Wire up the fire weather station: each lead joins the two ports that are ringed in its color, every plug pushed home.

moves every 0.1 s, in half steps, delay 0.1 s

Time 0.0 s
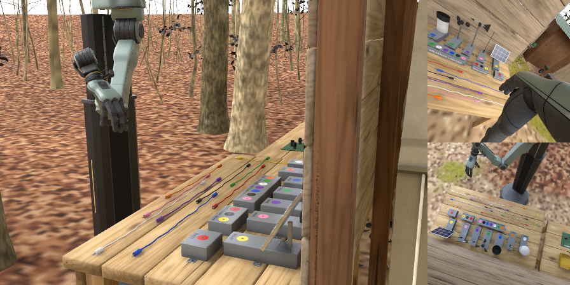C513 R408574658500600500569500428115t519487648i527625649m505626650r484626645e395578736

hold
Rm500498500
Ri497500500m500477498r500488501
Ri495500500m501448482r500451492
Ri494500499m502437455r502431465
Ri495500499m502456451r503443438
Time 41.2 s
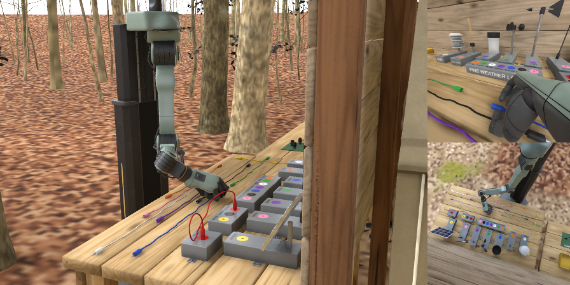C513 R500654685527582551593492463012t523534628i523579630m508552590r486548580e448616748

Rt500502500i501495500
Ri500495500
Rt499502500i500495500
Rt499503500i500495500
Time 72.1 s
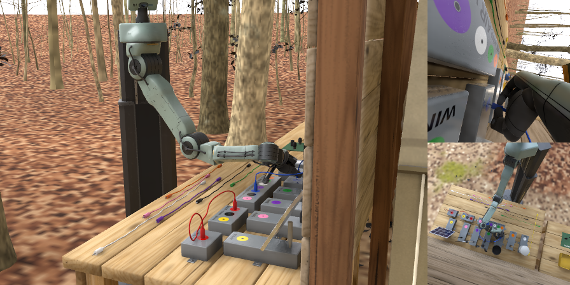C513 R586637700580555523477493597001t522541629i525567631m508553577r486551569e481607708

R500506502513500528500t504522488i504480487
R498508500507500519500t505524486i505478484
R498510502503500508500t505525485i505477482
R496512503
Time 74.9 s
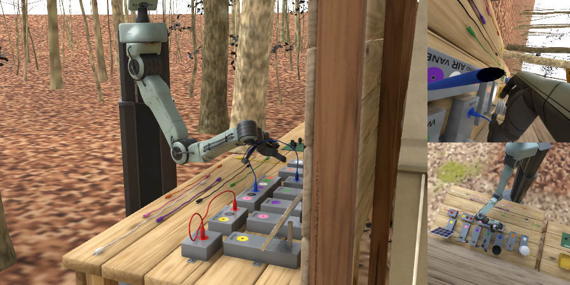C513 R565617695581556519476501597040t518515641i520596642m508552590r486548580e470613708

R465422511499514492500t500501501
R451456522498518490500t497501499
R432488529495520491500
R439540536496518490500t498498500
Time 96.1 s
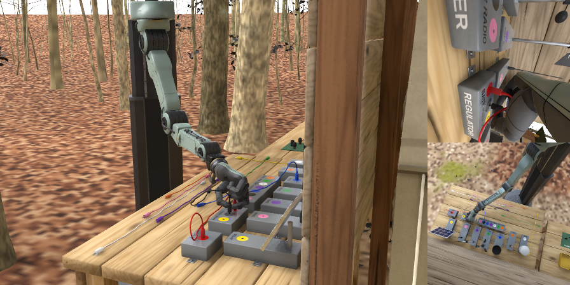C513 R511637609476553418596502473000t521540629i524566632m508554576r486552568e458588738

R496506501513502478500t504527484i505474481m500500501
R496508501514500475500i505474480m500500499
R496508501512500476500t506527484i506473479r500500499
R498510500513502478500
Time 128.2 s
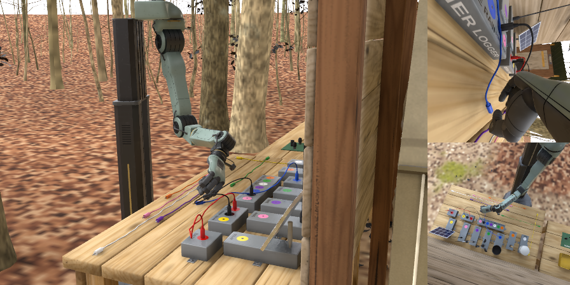C513 R485648664433571477531498405012t522534629i523578630m508553589r487549580e467601779

R493528497
R494518499
R496510499500500500500t500502500i500498500
R498506500t500505500i501495500
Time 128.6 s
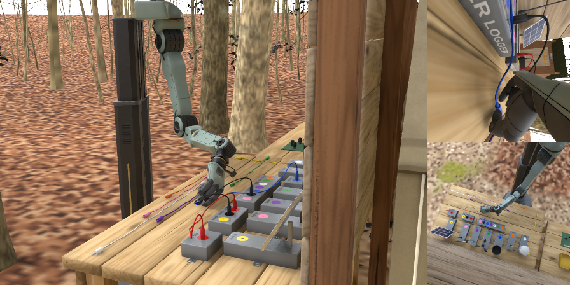C513 R484654663432571479528498404012t522534628i523578630m508553589r487549580e468600777

R500506500
Ri500495500
Ri500495500
Rt500501500
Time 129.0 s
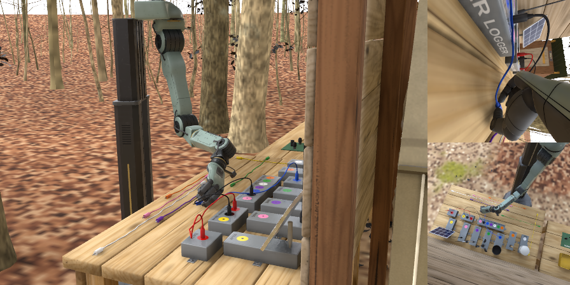C513 R484653663433571479528498404005t522539629i524574631m508553589r487549580e468600777

R499508504t500502500i501495500
Rt500503500i501495500
Rt500504500i501494500
Rt500504500
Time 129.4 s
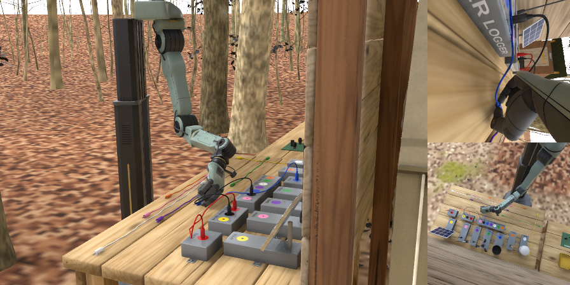C513 R485653662433571478528498404002t522541629i524571631m508553589r487549580e468600777

R497508505t500500499i500498499
R497502505t501504497i501494496m500500497r500500497
R497494505t502507496i502491495m500500496r500500496
R498478502t502508496i502491495m500500496
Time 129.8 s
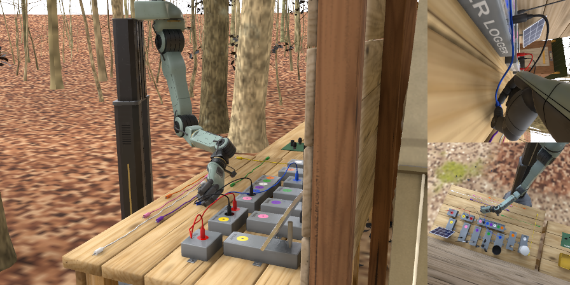C513 R484653663433571479528498404000t522542628i524570630m508553588r487549578e468600777

R500468500t500506497i501494497m500500496r500500497
R500478500t500504499i500497499m500500496r500500497
R500492500m500500496r500500497
Rm500500496r500501497
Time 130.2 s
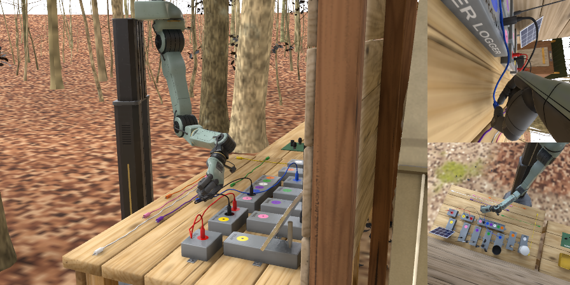C513 R484648663433571479528498404000t522543628i524568630m508553582r487549574e468600777

Rt500504498i500496499m500500496r500501497
R500496500
R500478500i501496498m500501497r500501497
R500454500
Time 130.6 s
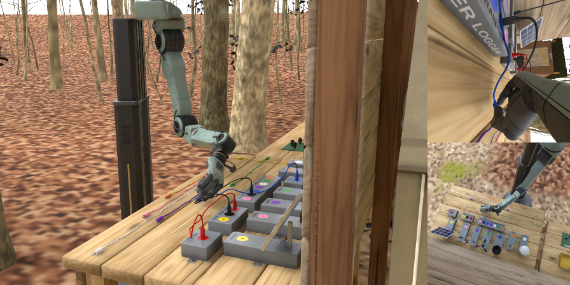C513 R484648663432571479528499404000t522543629i524568631m508553578r487550570e468600777

R502432500500492500500
R502418500500482500500t501505498i501495498r500501499
R500416502500468500500
R502418500500456500500t501506497i501494497
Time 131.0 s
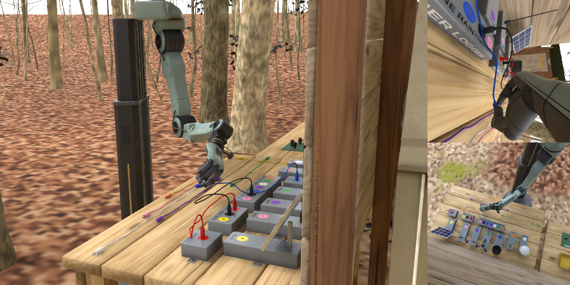C513 R485632663435571472538498407000t522543629i525568631m508554576r487551568e466601779

R503426495500450500500t501507496i501493496
R508444489500448500500t500507497i501493497
R508500487500448500500t500505498i501495498
R504552489500452500500t499497502i499502502m500499514r500497512
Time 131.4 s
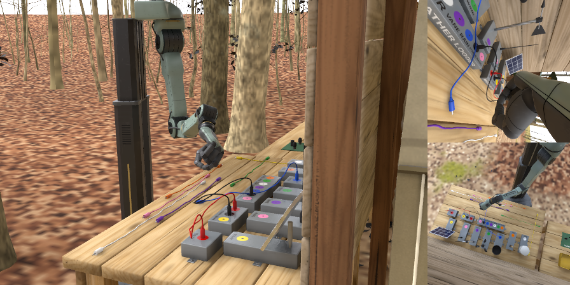C513 R487618660450571450570498429000t523548626i525563629m508554576r487551568e461603783

R501548496500470500500t500501502i500499502
R500518500t500502502
Rt500504501
Rt500502499i500497498m500500499r500500499
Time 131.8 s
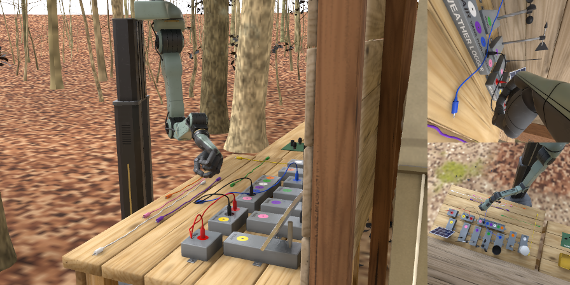C513 R488626659460571442582498442000t522548629i525563631m508553589r487548580e457604786

R500500500500500500500t500502498m500500497r500500497
R512500502500492498500t500499499i500499499r500500498
R533502507499480496500t500493500i499507500m499500500r500500501
R552506510499468494500t500488500i498514500m500500502
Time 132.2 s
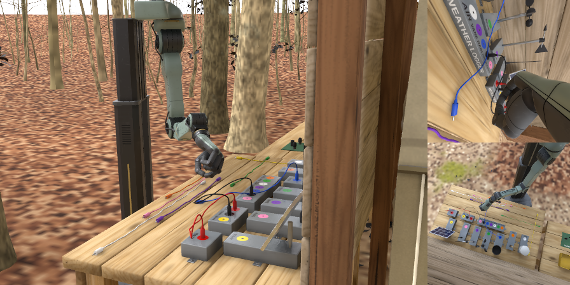C513 R490626659464571440584498446000t522547629i525563631m508553587r487548577e457604786

R564508510499458492500t500488501i498514500m500500502r500500502
R571508511496452490500i499509500
R575508511496450488500t500497500m500500501
R574512509498450488500
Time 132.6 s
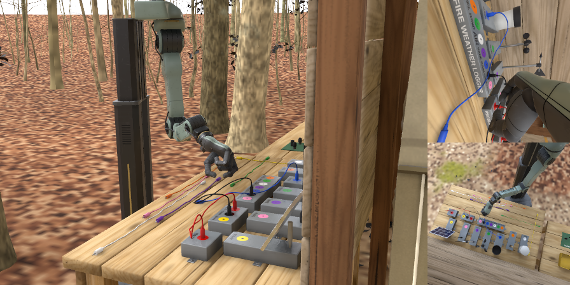C513 R505627661488571430597492476012t522534629i523579631m508553589r487548580e457603786

R574512509498448490500
R574516507498448490500
R572518505498450488500
R557522505498458490500
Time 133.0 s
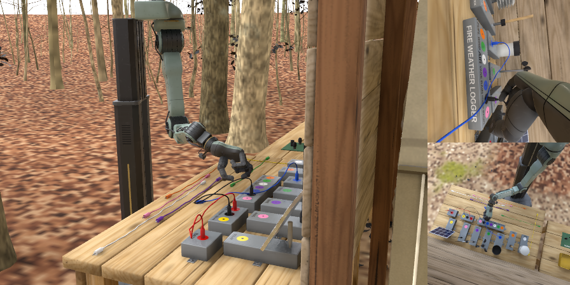C513 R521630663516570430599486509013t522534629i523579631m508553590r487548580e458601778

R543526503499466492500
R528526496499478496500
R516520483t500501500i500499500
R511514478t500502499i500498499m500500499
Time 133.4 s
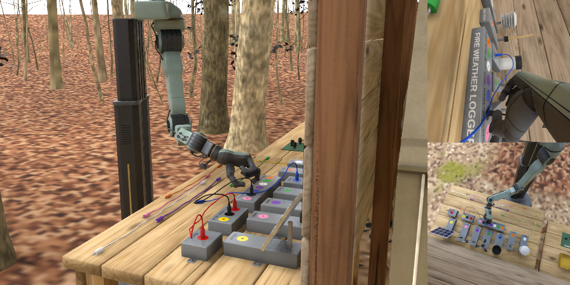C513 R532636662537567436592481534013t522534629i523579631m508553590r487548580e461598769

R509512480t501500500i500499500m499500500
R509508482t500501500
R507506483t500499500
R504502487t500503500i501496500
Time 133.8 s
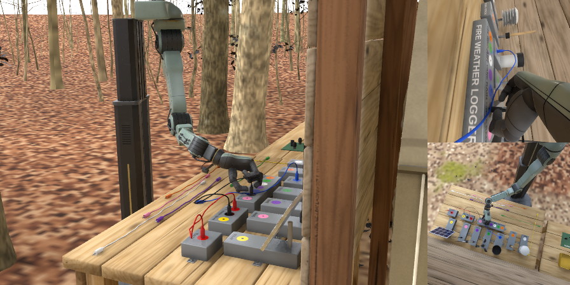C513 R534638658537567436592481534011t522535629i523578631m507553589r487548580e462595763

R501500496t500504500i501495500m501500500
Ri501495500
Ri500495500
Rt500502500i500495500
